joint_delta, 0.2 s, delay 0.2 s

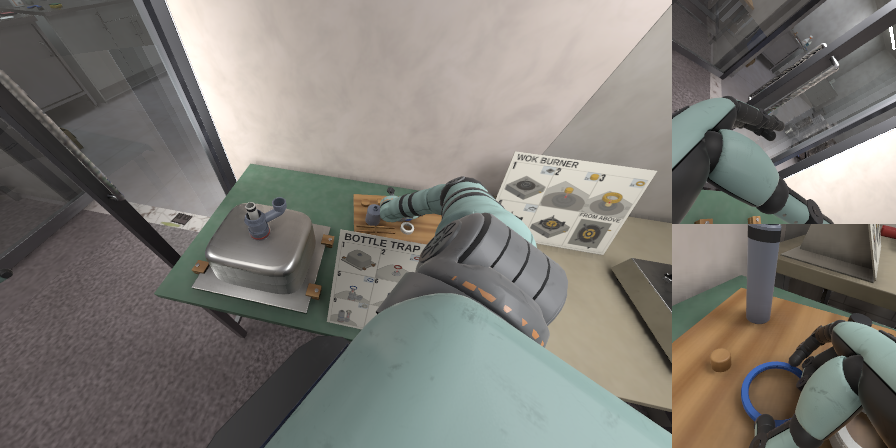R joints 19 68 -63 59 55 -72 -157, 272 -721 21, 35 -46 -82, -79 -61 0, 34, tips 13 7 93, 13 71 92, 5 36 59. L joints 15 33 -6 131 47 -54 131, 480 148 433, 43 -90 10, -88 -39 27, 81, tips 13 10 103, 18 -89 104, 3 -89 105. Torso joints 323. Base. Head -46 49. Camera 72 -58 708, 42 -47 -78, -72 -70 4

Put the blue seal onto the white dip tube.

R493549509570524468516485t501509499i501492498m500500499 B500500500 E500500
